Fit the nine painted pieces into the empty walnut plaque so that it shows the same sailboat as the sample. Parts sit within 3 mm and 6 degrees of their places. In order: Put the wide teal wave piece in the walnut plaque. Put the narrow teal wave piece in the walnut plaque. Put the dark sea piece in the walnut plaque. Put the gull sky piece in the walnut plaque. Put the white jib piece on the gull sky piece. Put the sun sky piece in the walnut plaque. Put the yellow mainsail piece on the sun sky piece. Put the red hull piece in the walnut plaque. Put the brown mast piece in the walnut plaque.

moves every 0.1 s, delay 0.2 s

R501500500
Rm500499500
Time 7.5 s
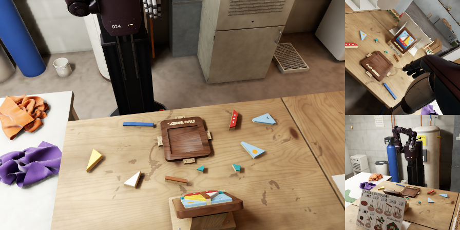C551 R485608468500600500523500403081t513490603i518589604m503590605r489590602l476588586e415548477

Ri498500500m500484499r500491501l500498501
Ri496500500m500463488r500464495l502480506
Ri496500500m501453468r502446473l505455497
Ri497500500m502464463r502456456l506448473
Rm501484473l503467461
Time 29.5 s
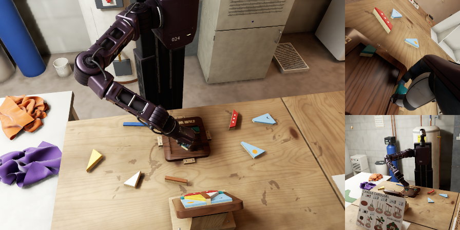C551 R511696379500600500600500507009t513523604i513553606m506538553r491536547l482535542e436622401

R489500516500459500500e510506496
R488500516500458500500e512502495
R488500516500459500500e516499493
R488500517500459501500e517499493
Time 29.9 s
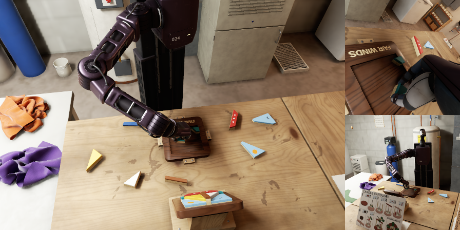C551 R507696385500600500580500560009t513523604i513553606m506538553r491536547l482535542e437627401

R489500516500459501500e518493493
R488500516499459501500e522487491
R488500515499461501500e523480491
R490500513499466501500e520482493
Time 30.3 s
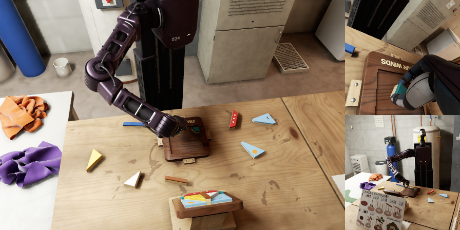C551 R502696392501600501534499594009t513523604i513553606m506538553r491536547l482535542e443626398

R492500510500473501500
R495502507500483501500
R497505504500491501500
R499504502
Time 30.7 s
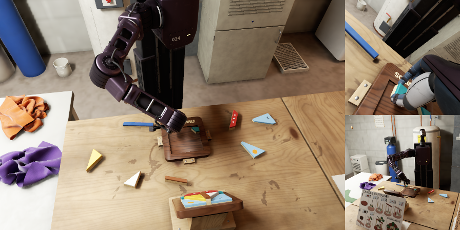C551 R498696396501600501491499600009t513523604i513553606m506538553r491536547l482535542e450620396

R500502501499499501500
hold
hold
hold
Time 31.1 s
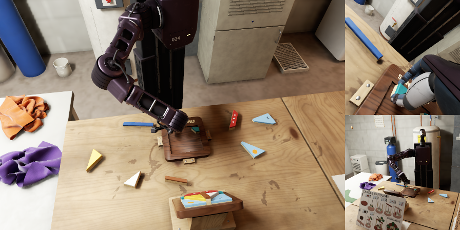C551 R497698397500600500486500599009t513523604i513553606m506538553r491536547l482535542e452621395

R500500502500501500500
R500502502499502500500
R500504502
R500505502
R501505502e507494498
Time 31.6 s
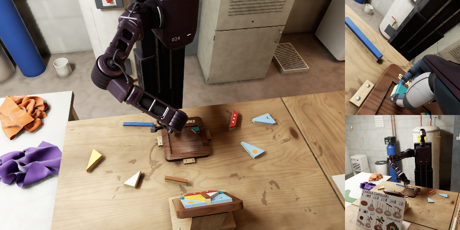C551 R497698397500600499487501599009t513523604i513553606m506538553r491536547l482535542e451621395

R501506501e507494498
R501505501
R500506501
R500505501
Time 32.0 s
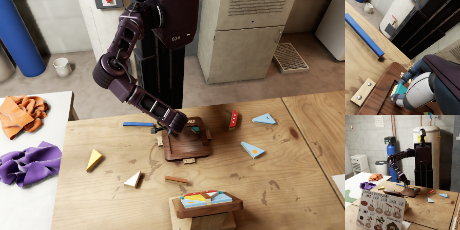C551 R497701397500600499487501599009t513523604i513553606m506538553r491536547l482535542e453620395

R500505501
R499505501
R498504501
hold
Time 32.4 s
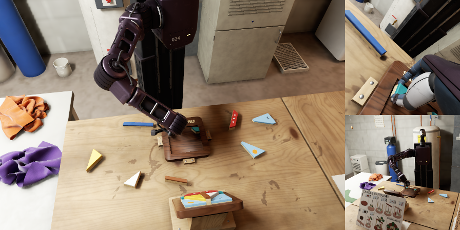C551 R497703397500600499487501599009t513523604i513553606m506538553r491536547l482535542e454621395

hold
hold
Rt501511497i501489497
Rt500503499i500497499
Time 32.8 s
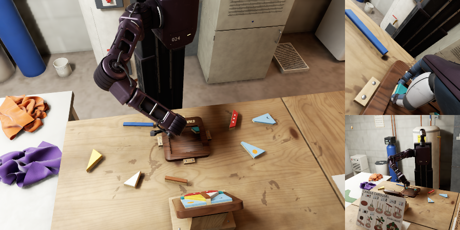C551 R496704397500600499487501599009t513523604i513553606m506538553r491536547l482535542e454622395

R500498501t500498500i500501500
R501497501t500496500i500503500
R501495501t500494500i500508500m500500501r500500501l500500501
R501492501t500494500i500508500m500498503r500500503l500499503
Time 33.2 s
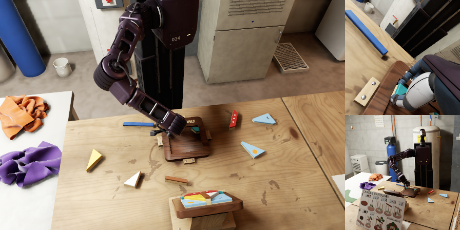C551 R496704397500600499487501599012t513522605i513555606m506538553r491536547l482535542e454622395

R500485501t500497500i500505500m500498506r500499503l501497503
R500479501t500499500m500499506r500498505l500499503
R500480502t500501500i500499500m500500505r500499504l501498503
R501485502m500501504r500500503e497490501
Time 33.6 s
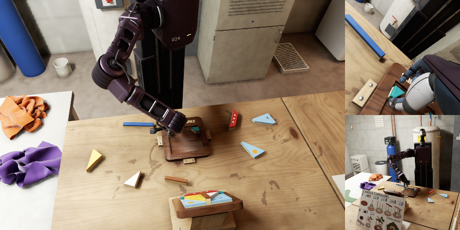C551 R496698397500600499487501599020t512516605i513562606m506536558r491534551l482533546e452619395

R501493501r500500502l501499502
Rr500500502
R500500501l500500501
Rl500500501
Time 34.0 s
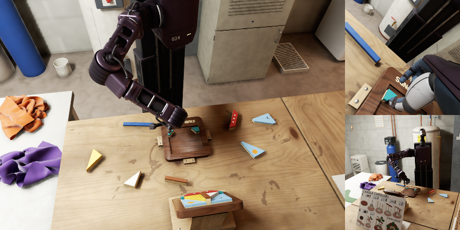C551 R497694397500600499487501599019t513517605i513561606m506536562r491534554l482532548e451616396

hold
Rt500499500i500501500m500500501
Rt500494501i501508501m499501508
Rt500484501i502517501m498512529
Rt500477499i504521499m498532539
Rt500478498i505519498m500548533l500501501
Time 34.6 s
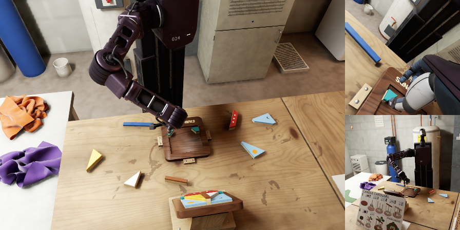C551 R496694397500600499487501599021t513516605i513563606m505536564r491534555l482532549e451617396

Ri505512498m501536516
Rm502522502
Rm501511499
hold
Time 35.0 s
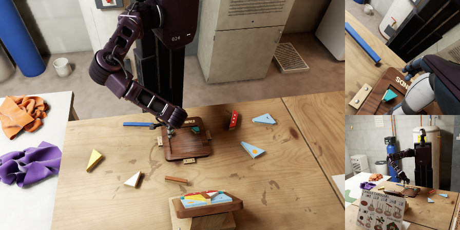C551 R496694397500600499487501599079t512491604i518587605m504579606r491534555l482533550e451617396

hold
hold
hold
R496499503500501500500t500513501i501492500m500491500
R489499506t500517501i501488500m500488500
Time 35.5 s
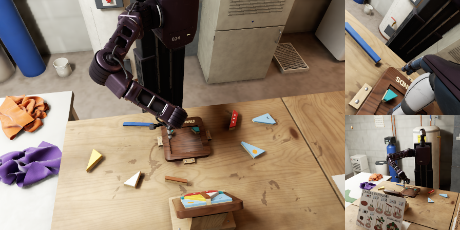C551 R496694397500600499487501599081t512489603i519587605m505589605r491534555l482533550e451617396

R475500512500503500500i500489500m500488500
R461500518500506500500t500512500i500489500m500488500
R449499522501507500500t500514500i500487500m500488500e447497523
R446500524501507500500t500507500i500488500m500488500
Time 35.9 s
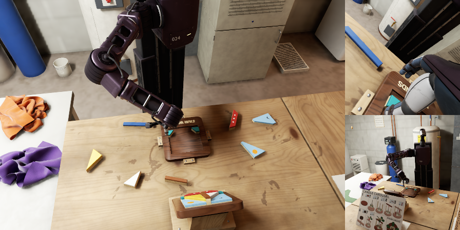C551 R489694400500600499491501600058t513505604i520575605m505577605r491534555l482533550e440616399

R452504523501507500500t500505500i500495500m500489500
R461509519500506500500t500503500i500496500m500495500
R475512512500504501500m500497500
R487512506t501500500i500498500
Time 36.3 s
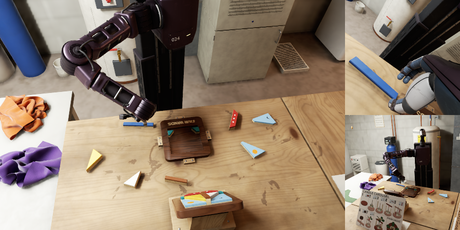C551 R469695409501600500501500600036t513515604i520564605m505563605r491534555l482533550e420618411

R496508502t501506499i500496499m500495499r500500499l501500499
Rt500503500i500498500m500498500r500499500
R501500500500500500500t500508499i499496499m500496499r500500499l500500499
Rt499498500i500501500m500502500r500500501l500500501
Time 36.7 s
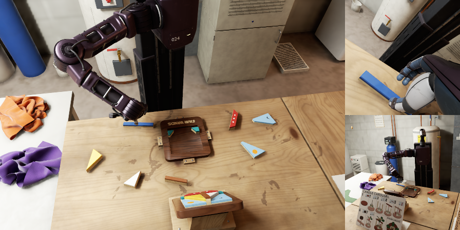C551 R463699411500600500503500600031t513517604i520561605m505561605r491534555l482533550e418620413

Ri500502500l500500501
hold
hold
R501500500
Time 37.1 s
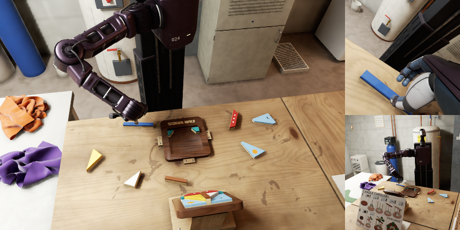C551 R463700411500600500503500600028t512519604i520560605m505560605r491534555l482533550e418620413

hold
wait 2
R501504501
R501509501
R501513501
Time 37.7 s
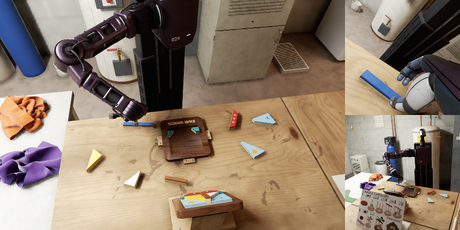C551 R464700411500600500503500600030t512518604i520561605m505561605r491534556l482533550e418620413

R501515501
R501514501
R501511501
R501506501
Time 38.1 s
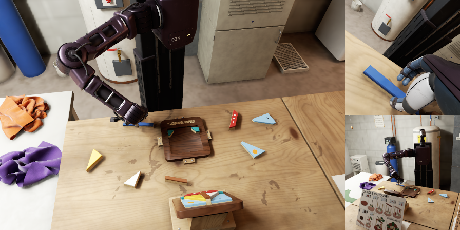C551 R464705411500600500503500600030t512518604i520561605m505561605r491534556l482533550e420621411

hold
hold
Rt500504500i500496500m500496500
hold
Rt500504500i500496500m500496500
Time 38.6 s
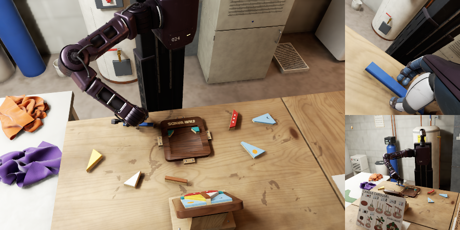C551 R464708411500600500503500600030t512518604i520561605m505561605r491534556l482533550e421622410

Rt500503500i500496500m500496500
Rt500503500i500496500m500496500
Rt500503500i500496500m500496500
Rt500503500i500496500m500496500
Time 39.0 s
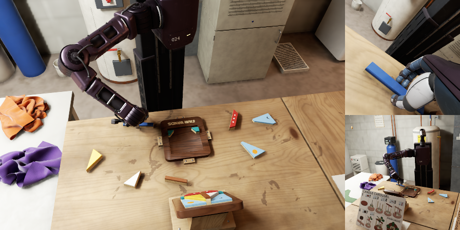C551 R464708411500600500503500600020t512523604i520555605m505555605r491534556l482533550e421622410

Rt500503500i500496500m500496500
Rt500499500i500499500m501500500
Rt501506499i499498499m500498499r500500499l500500499
Rt501512496i499496498m500496497r500500497l500500498
Rt502517495i499493498m499493497l501500498
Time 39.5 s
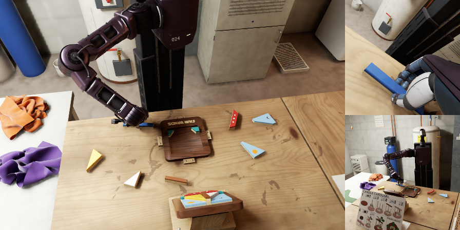C551 R464708411500600500503500600016t512523604i520552605m506552605r491534556l482533550e421622410

R500499501t501515495i499493498l501500498
R501494501i499492498r500500498l501500498
R501487501m500493497r500500498
R505478500r500500498l500500498
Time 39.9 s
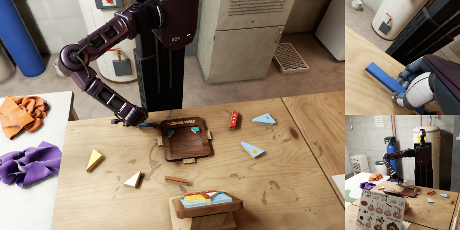C551 R464707411500600500503500600013t513526604i520552605m505552605r492534553l482533548e421622410

R510472499500499500500r500500498l500500498
R524478498500498500500
R539487496500496500500r500500498l500501498
R554495493500494500500
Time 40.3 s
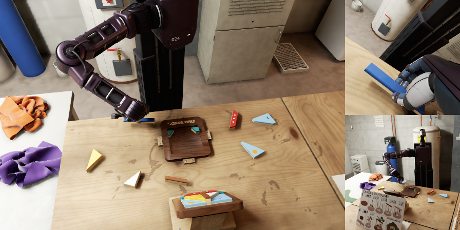C551 R466698411500600500502500600013t513526604i520551605m506552605r492534550l482533546e419620412

R563498491500494500500
R567500492500494500500r500501499l500501499
R564499493500494500500e563502478
R556499494500494499500e556502485
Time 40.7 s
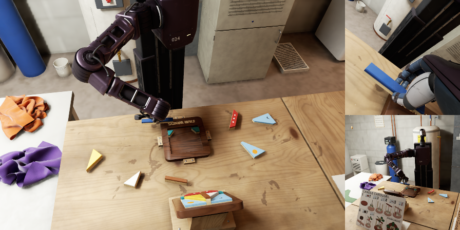C551 R488696407500600500495500600013t513526604i520551605m506552605r492534549l482534544e436619401

R545500496500495499500e544503491
R528503498r500501499
R514505499499499499500
R505504500
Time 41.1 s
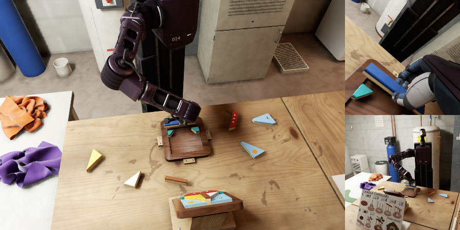C551 R510697405499600501487499599013t513526604i520551605m506552605r492535548l482535543e459620394

hold
hold
hold
hold
hold
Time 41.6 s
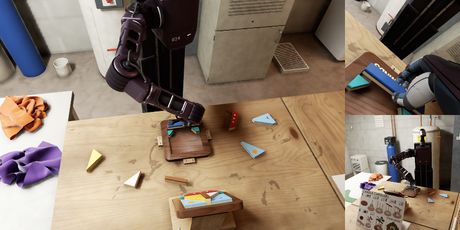C551 R512698404500600500486500599013t513526604i520551605m506552605r492535547l482535543e463621394

R499499501
hold
hold
hold
hold
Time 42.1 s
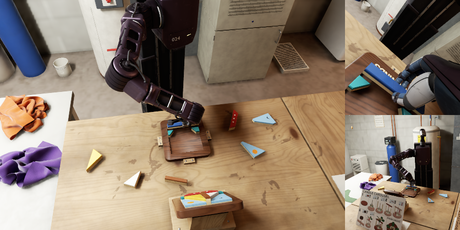C551 R511698404500600500486500599013t513526604i520551605m506552605r492535547l482535543e462621394

R501501502500500502500
R502503502500500503500
R502504502
R501505502
R500505501
R500505499500500498500
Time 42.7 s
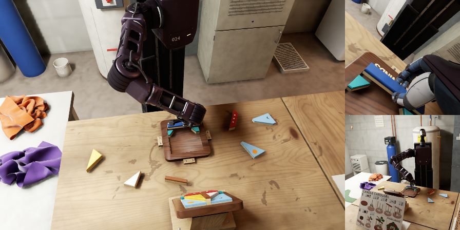C551 R512699405498600500486500599013t513526604i520551605m506552605r492535547l482535543e464622394

R500505498500500497500
R500505499500500497500
R500505500
R499504501500500499500
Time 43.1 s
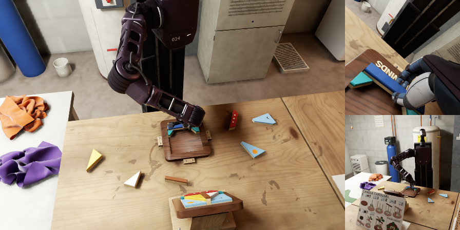C551 R512701404500600500486500599013t513526604i520551605m506552605r492535547l482535543e464624394

R499502501
R499501501500500501500
R500503502500500503500
R501504503499500504500
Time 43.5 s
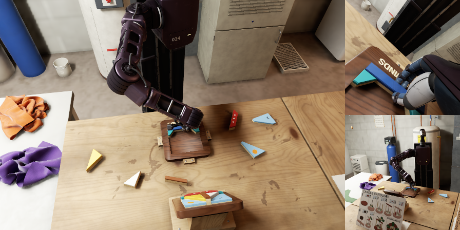C551 R511703404502600500486500599013t513526604i520551605m506552605r492535547l482535543e463625394

hold
R501500501500500501500
hold
Rt503514496i499492497r500501499l500500499
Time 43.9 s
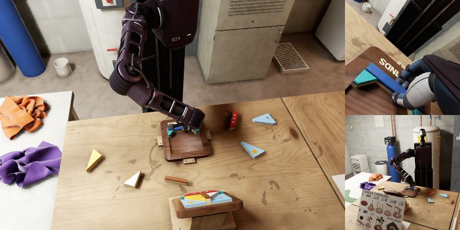C551 R511704404498600500486500599013t512526604i520551605m506552605r492535547l482535543e465625394

Rt502511497i499494498m499494498
Rt501504499i500498499m500498499r499500500l500501500
R500499502t499499500i500501500m500501500r500499501l500500501
R500498502t499497500i500503500m500503500
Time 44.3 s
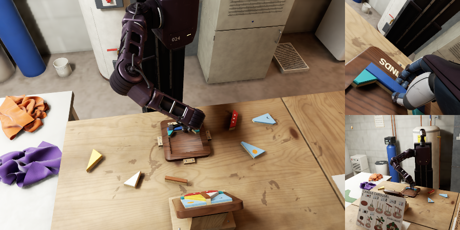C551 R511704404498600500486499599013t513526604i520551605m505551605r492536547l482535543e465626394

Ri500503500m500503500
R501496501
R501492501i500503500m500502500
R500484501m500502500r500500502l501498502e496487500
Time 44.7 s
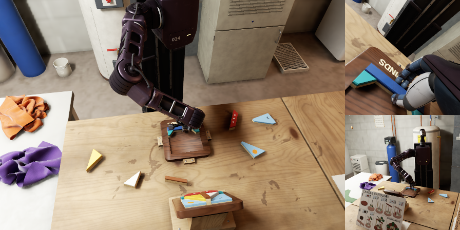C551 R511704404498600500486499599018t512523604i520554605m505554605r492535548l481535543e465625394

R500477501t500499500r500499505l500499502
R500479501l501499505
R501486501
R501492501r500500502
